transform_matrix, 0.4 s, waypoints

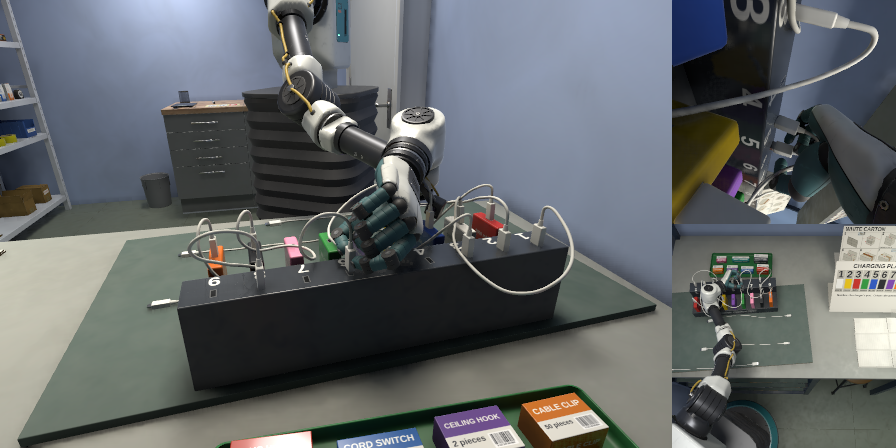R 371 -754 140, -61 -64 -47, 72 -69 1, 12, tips 17 28 107, 17 66 108, 7 44 74, -10 40 66, -21 39 60. Base. Camera 521 -1114 347, -37 84 -39, 92 39 -2
matrix: 0.332 0.721 -0.608 0.371 0.332 -0.693 -0.640 -0.754 -0.883 0.011 -0.469 0.140; gripper: 0.012; thumb: 0.017 0.028 0.107; index: 0.017 0.066 0.108; middle: 0.007 0.044 0.074; ring: -0.010 0.040 0.066; little: -0.021 0.039 0.060
base: 0.000 0.000 0.000

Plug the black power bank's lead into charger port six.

matrix: 0.333 0.721 -0.608 0.371 0.331 -0.693 -0.640 -0.754 -0.883 0.012 -0.469 0.156; middle: 0.006 0.044 0.075; ring: -0.010 0.040 0.067; little: -0.021 0.039 0.059
